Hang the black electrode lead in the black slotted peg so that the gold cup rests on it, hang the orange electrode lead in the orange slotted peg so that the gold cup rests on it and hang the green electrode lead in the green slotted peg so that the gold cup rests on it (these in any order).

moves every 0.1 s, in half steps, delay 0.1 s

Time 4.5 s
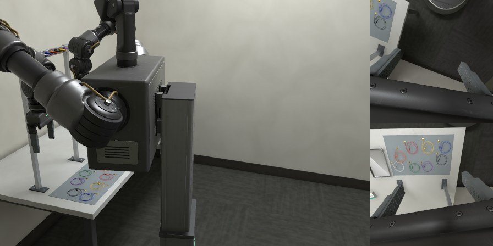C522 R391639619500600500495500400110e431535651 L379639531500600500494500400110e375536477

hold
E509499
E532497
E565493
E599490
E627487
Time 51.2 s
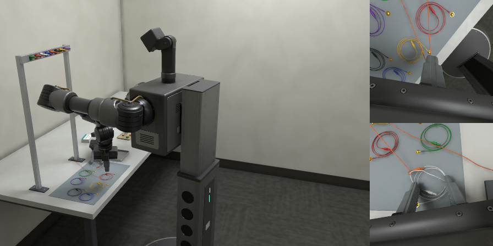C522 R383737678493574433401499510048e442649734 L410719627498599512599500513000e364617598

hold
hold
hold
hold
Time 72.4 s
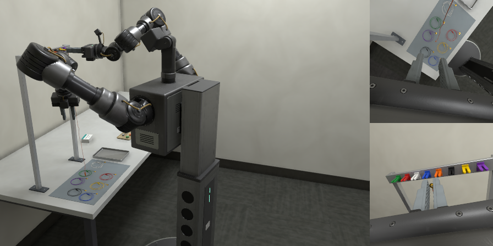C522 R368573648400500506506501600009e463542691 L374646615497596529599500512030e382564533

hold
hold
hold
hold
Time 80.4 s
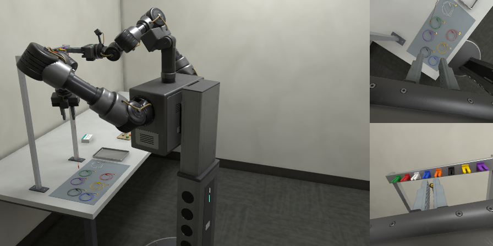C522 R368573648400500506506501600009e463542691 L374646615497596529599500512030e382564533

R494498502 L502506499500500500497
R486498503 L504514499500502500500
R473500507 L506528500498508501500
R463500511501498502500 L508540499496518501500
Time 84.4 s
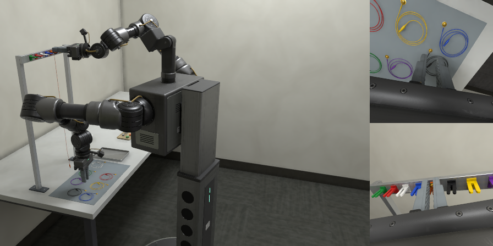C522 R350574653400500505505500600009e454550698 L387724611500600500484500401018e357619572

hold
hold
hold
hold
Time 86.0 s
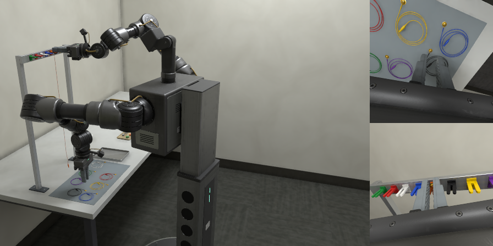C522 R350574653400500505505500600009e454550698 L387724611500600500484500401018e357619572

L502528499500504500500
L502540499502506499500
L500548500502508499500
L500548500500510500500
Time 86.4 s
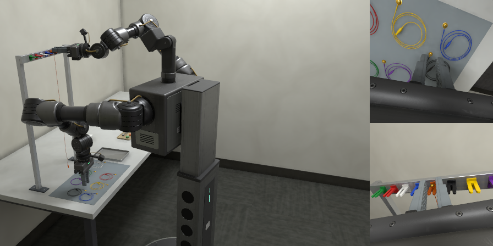C522 R350574653400500505505500600018e454550698 L387730611500600500481500402018e357623572

L500540500
L501530502
L501518502
L500512500
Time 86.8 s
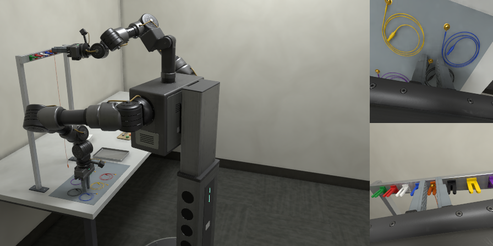C522 R350574653400500505505500600018e454550698 L387738611500600500477500403018e358631572

hold
hold
hold
L500500500500500500497
hold
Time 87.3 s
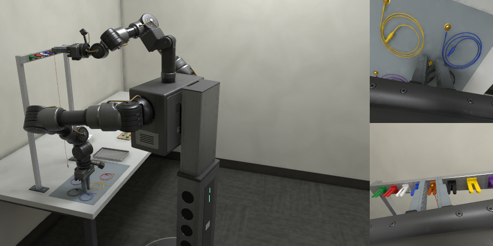C522 R350574653400500505505500600018e454550698 L387739611500600500477500403018e358631572

L500500500500500500497
hold
L502500499500500500497
hold
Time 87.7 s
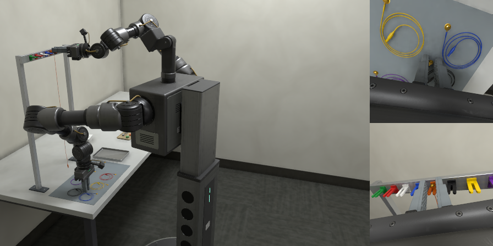C522 R350574653400500505505500600018e454550698 L387739611500600500477500403009e358631572

L502500499500500500497
L500500500
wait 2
R508498499 L500492500
R518498498 L500482500
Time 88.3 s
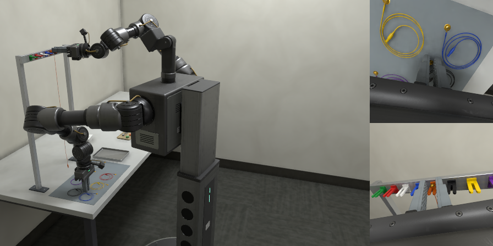C522 R350574653400500505505500600018e454550698 L387739611500600500477500403008e358631572

R539496497 L498464501
R556498497 L496448499500498500500
R577504501497500499500 L490428497500488500500e497438486
R587516508490502497500e546468497 L485414494500478500500e498422477
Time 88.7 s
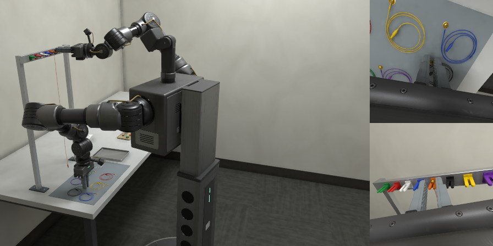C522 R358574653400500504504500600018e459547699 L387731611500600500478500402008e357623571

R583534526471506485500e545474508 L477402493500462500500e502412470
R568552538450510473500e536486524 L472396493500450500500e506412462
R549560544440516461500e525494536 L468392492500440500500e512410456
R534564543438520456500e515502537 L468392492499438498500
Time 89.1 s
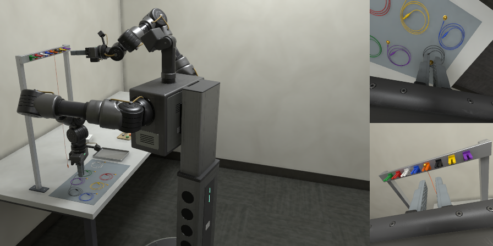C522 R374581658401513507509522597018e466543702 L382711609500600501506501400008e358606563

R526564538441524453500 L471390491499438498500
R524564532444528454500 L476386491499440498500
R523564530448532453500 L482382496500440500500
R523564530449534452500e492514520 L485380499498440501500
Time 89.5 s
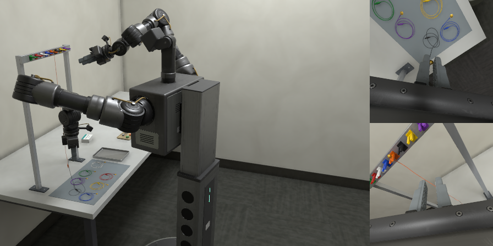C522 R378592664410541511532548582018e467545708 L377692608500600501542501409008e361593556

R521566529453536451500e497506510 L489378499498438501500
R519564530458538451500e492508503 L492378501500438500500
R519564525461540450500e477516502 L496376501501440502500e546422474
R518564521463540449500e471518495 L498378501502442506500e552422480
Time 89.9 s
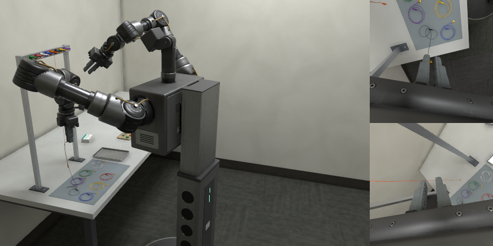C522 R383605670431571512566555552018e466547710 L375668607499600501575501434008e368578549

R517566519467542448500e468516486 L497376503506442513500e567410479
R517564519471544447500e462520481 L497378503511442519500e572414475
R519566517475546445500e457520473 L497376503516446528500e575422472
R516568516478546448500e457522468 L496378501520448533500e572436471
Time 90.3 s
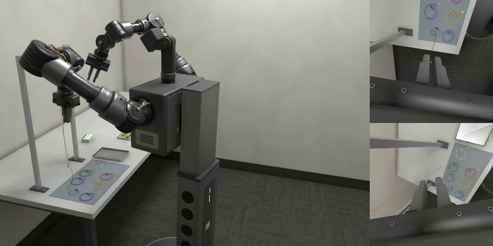C522 R386618674463593508592535517018e459550709 L374644608491600504595510469008e381561544

R517578518480554454500e454530478 L497376503528450537500e574442468
R519590519484564461500e450548502 L496374508534450537500e574448468
R522606522490576478500e452566540 L496374514538452536500e571456471
R522620522497584491500e461578564 L496376518543454532500e568462476
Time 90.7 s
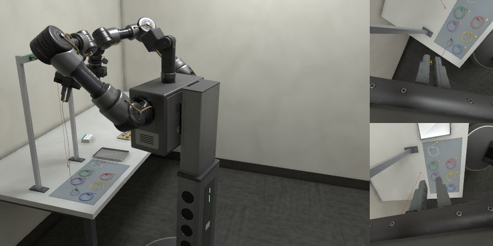C522 R390633677496600501597504478018e450557705 L373619608465593514594535507008e395550537

R524628521499590498500e465586571 L496378527549456532500
R523630517500592500500e467590564 L499382534553458530500
R519630512500592500500e470592553 L498396543558462527500
R516628509500592500500e471594544 L497410554564466525500
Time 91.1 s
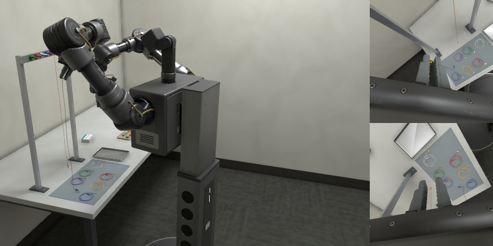C522 R394658681500600500568500427018e442573718 L373595613440576527577544547008e408543534

R516624509500588500500e474590534 L496430563567470521500
R513618508500584500500 L497444571570474520500
R513602506500572500500 L498458573574480517500
R510590505500562500500 L498466575575484516500
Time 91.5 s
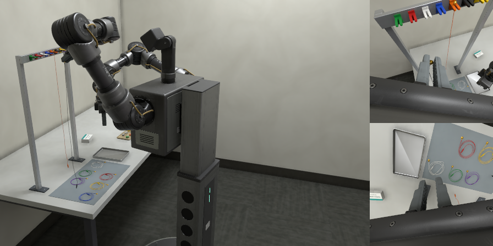C522 R397685683500600500508500400018e436596725 L372578627422547542556521580008e413538541

R508574504500542500500 L496476573569492516500
R506564504500528500500 L497482577560498520500e520478588
R506544504 L495490578542504524500e531478597
R505526502501506502500 L496492575526506525500e530482600
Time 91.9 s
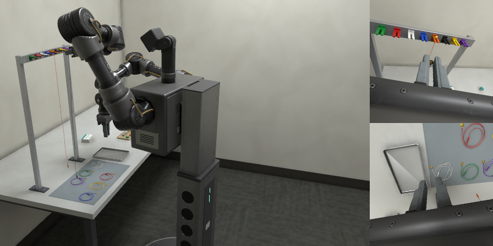C522 R399698684501600500483500402018e434604727 L372574639417520552551492586008e414535552

R503510501 L494496568515506520500e522490590
L493500560509504514500e524494574
L491502541e517498549
R499500498 L495500527
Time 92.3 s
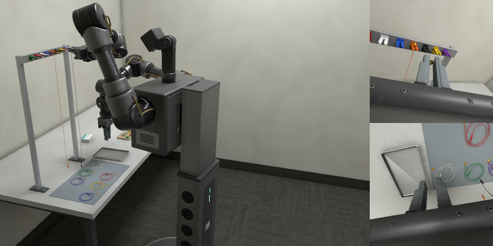C522 R399702684500600500480500402018e434607727 L371573653417501556555488582008e420533570

hold
hold
hold
L500500500
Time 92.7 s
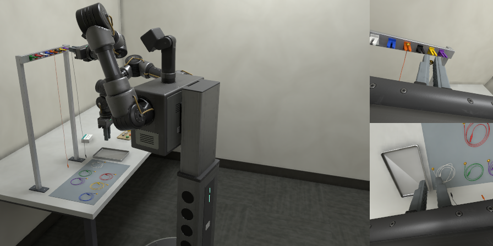C522 R399702684500600500480500402018e434607727 L370573657417500556556488582008e421533573

hold
hold
hold
hold
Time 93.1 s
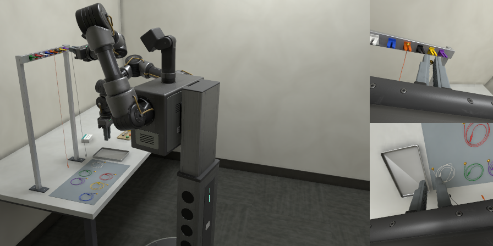C522 R399702684500600500480500402018e434607727 L370573657417500556556488582008e420533573

hold
hold
hold
hold
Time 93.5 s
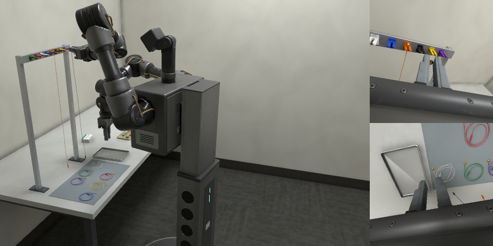C522 R399702684500600500480500402018e434607727 L370573657417500556556488582008e420533573

hold
hold
hold
hold
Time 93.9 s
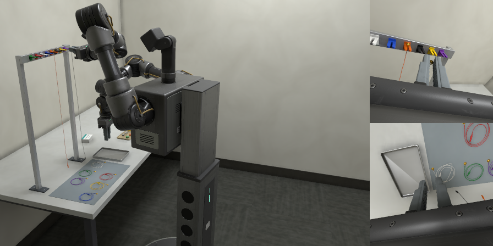C522 R399702684500600500480500402018e434607727 L370573657417500556556488582008e420533573

hold
hold
hold
hold
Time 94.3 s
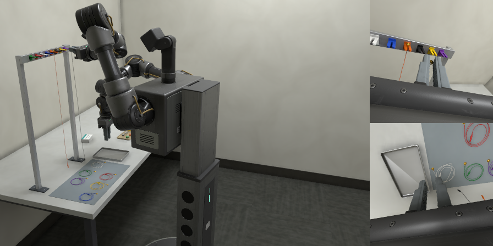C522 R399702684500600500480500402018e434607727 L370573657417500556556488582008e420533573

hold
hold
hold
hold
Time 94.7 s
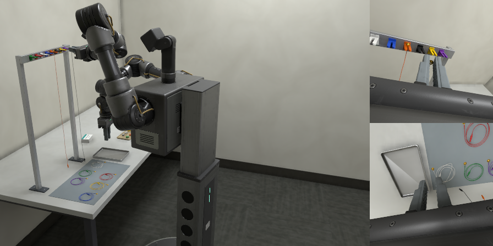C522 R399702684500600500480500402018e434607727 L370573657417500556556488582008e421533573

hold
hold
hold
hold
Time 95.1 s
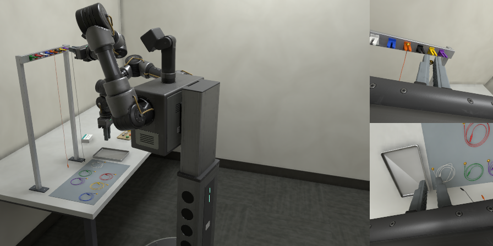C522 R399702684500600500480500402018e434607727 L370573657417500556556488582008e421533573

hold
hold
hold
hold
